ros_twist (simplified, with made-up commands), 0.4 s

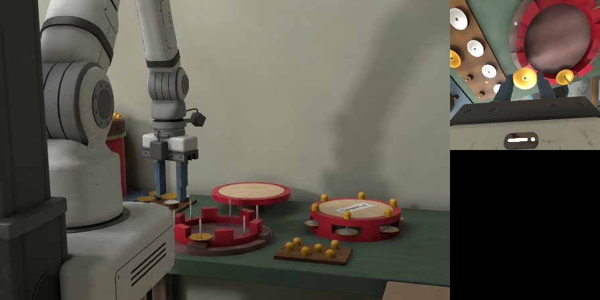R 487 2 97, 1 1 -100, -35 -94 -1, 43. Base. Camera -736 -436 397, 95 25 -16, 25 -97 -2

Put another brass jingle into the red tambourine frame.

twist: {linear: {x: -0.049, y: -0.235, z: -0.001}, angular: {x: -0.01, y: 0.00, z: 0.19}}
gripper: {position: 0.040}
cmd_vel: {linear: {x: 0.000, y: 0.000}, angular: {z: 0.000}}
